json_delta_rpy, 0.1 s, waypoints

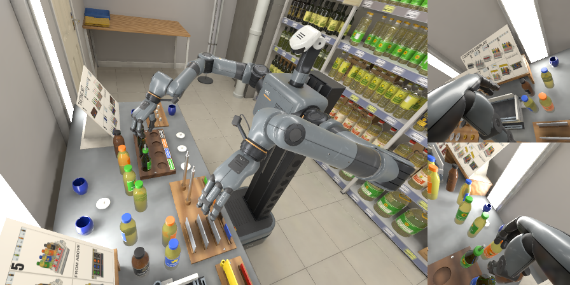R 687 -88 228, -1 2 -100, 86 50 0, 35, tips 17 21 123, 26 72 125, 6 73 125, -13 40 66. L 558 378 372, 0 0 -100, -91 -42 0, 96, tips 17 13 122, 29 -106 123, 6 -107 125, -18 -107 121. Base. Camera 763 644 815, -38 -67 -64, -92 36 17

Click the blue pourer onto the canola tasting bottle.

{"right": {"position": {"x": -10.9, "y": -73.1, "z": 16.4}, "rotation": {"roll": 0.1, "pitch": 0.0, "yaw": -3.1}, "thumb": {"thumb_x": 0.1, "thumb_y": -0.2, "thumb_z": 0.0}, "index": {"index_x": -0.2, "index_y": 0.1, "index_z": 0.0}, "ring": {"ring_x": -0.2, "ring_y": 0.1, "ring_z": -0.3}}, "left": {"position": {"x": -0.1, "y": -0.4, "z": 0.4}, "rotation": {"roll": 0.3, "pitch": 0.1, "yaw": 0.0}}, "base": {"forward": 0.1, "left": 0.0, "turn_left": 0.0}}
